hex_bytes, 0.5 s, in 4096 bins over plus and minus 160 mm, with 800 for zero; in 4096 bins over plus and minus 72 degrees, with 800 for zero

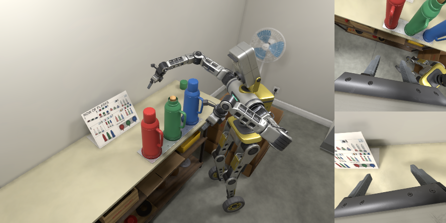R -116 984 1523, -43 87 24, 50 0 87, 108. L 216 826 877, -33 91 26, 61 -1 80, 55. Base. Camera 2106, 0 64 77, 100 0 0

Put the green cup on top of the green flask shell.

927D63A42758805922054800800800800800800805800800800
